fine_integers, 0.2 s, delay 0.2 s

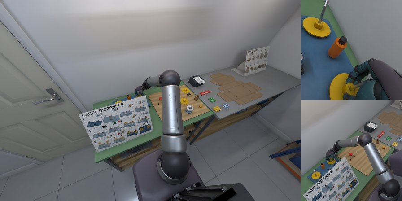R 705 -36 44, -1 0 -100, 79 61 -1, 18, tips 15 30 124, 24 63 125, 6 62 125, -10 43 56, -22 41 51. Base. Camera 17 124 763, 62 -25 -75, -37 -93 0
70504,-3590,4398,-13758,-28096,78,1822,1515,2975,12425,2366,6344,12508,553,6250,12488,-1042,4268,5570,-2195,4148,5101,0,0,0

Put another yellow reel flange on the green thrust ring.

70491,-3650,4328,-13765,-28107,74,2314,1518,2623,12424,2355,6676,12524,553,6567,12502,-978,4243,5567,-2152,4146,5102,3,4,0
